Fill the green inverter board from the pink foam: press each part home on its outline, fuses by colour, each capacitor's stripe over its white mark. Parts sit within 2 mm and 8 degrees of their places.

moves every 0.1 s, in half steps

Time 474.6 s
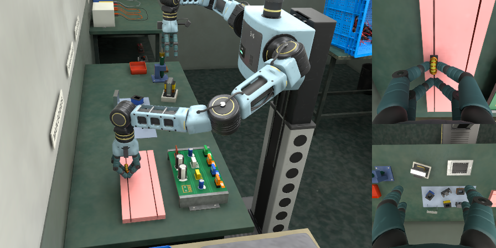C531 R489630629501600500519500402112t519434631i519566631m481566631r481434631e539587685 L459685484500600500599500517007t518511630i519488630m481495630r481505630e534620470

L503482500
hold
hold
hold
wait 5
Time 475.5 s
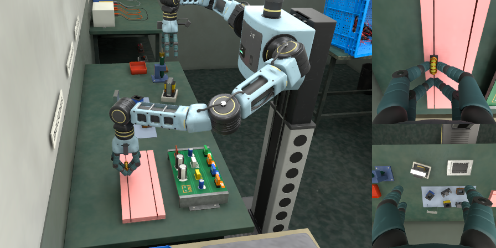C531 R489630629501600500519500402112t519434631i519566631m481566631r481434631e539587685 L459683485500600500599500517007t518511630i519488630m481495630r481505630e534619469

L511494496
L524488491
L550484480502500501500
L576484469
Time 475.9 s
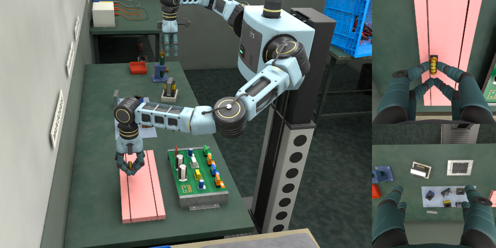C531 R489631629501600500519500402112t519434631i519566631m481566631r481434631e539587686 L465681483500600500599500517007t518510630i519488630m481495630r481505630e538619465

L604486458500500503500
L624486450e609498414
L635490446502498501500
L635492446502498501500
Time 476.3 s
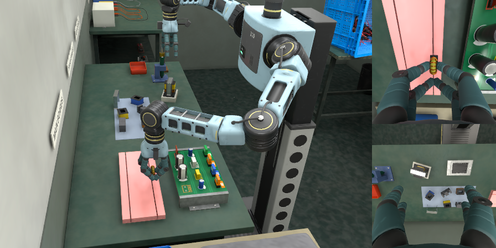C531 R489630629501600500519500402112t519434631i519566631m481566631r481434631e539587686 L486679474497600500598502518007t518510630i519488630m481495630r481505630e556619450

L627496450
L614500458502500501500
L594502465
L574506471
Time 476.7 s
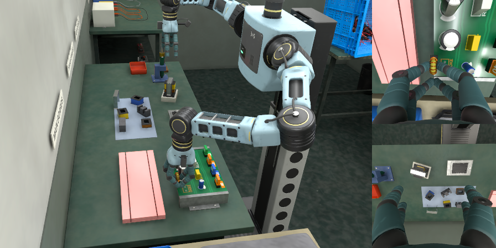C531 R489630629501600500519500402112t519434631i519566631m481566631r481434631e539587685 L504680467496600501598504518007t518510630i519488630m481495630r481505630e576611440

L553508479
L532508487
L516506495
hold
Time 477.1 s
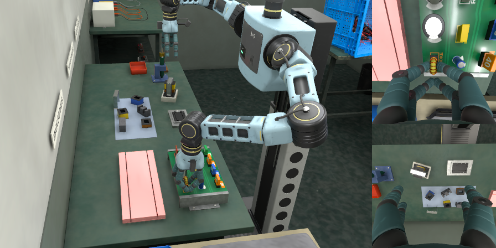C531 R489630629501600500519500402112t519434631i519566631m481566631r481434631e539587685 L510681464496600501598503518007t518510630i519488630m481495630r481505630e581607439

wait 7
L500498500
hold
hold
hold
L502500501
L500500503499500502500
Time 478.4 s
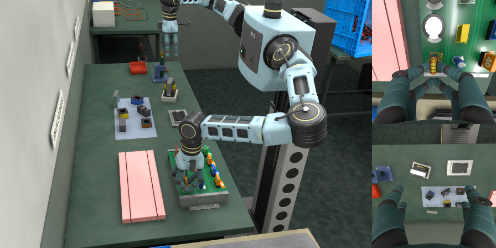C531 R489630629501600500519500402112t519434631i519566631m481566631r481434631e539587685 L510681464497600501598503518007t518510630i519488630m481495630r481505630e581607439

L502504501
L502506501
L502508501
L502508501
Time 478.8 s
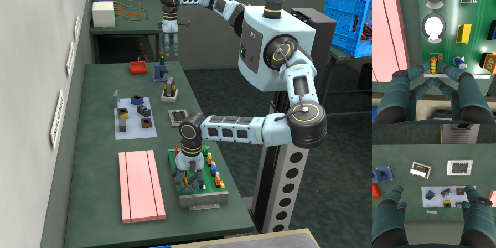C531 R489630629501600500519500402112t519434631i519566631m481566631r481434631e539587685 L510682465496600501598504518007t518510630i519488630m481495630r481505630e581607439

L503508500
L503506500
L503506500
L502504501
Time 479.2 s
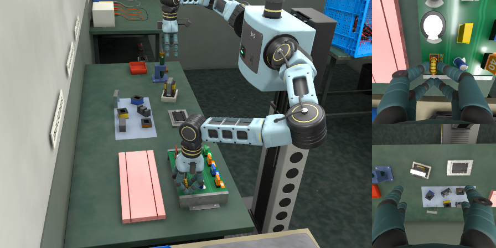C531 R489630629500600500519500402112t519434631i519566631m481566631r481434631e539587685 L510683465496600501598504518007t518510630i519488630m481495630r481505630e581608439

hold
hold
L503506500
L503512500
L503516500
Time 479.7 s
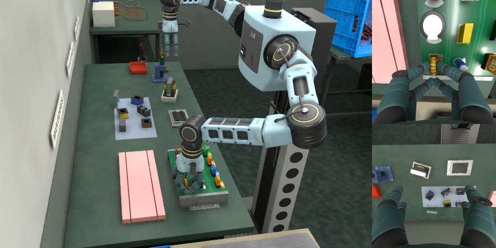C531 R489630629500600500519500402112t519434631i519566631m481566631r481434631e539587685 L510684465496600501598504518007t518510630i519488630m481495630r481505630e581608439

L503518500t500484492i500528483
L501520498
hold
L503518500t500482492i500526486
hold
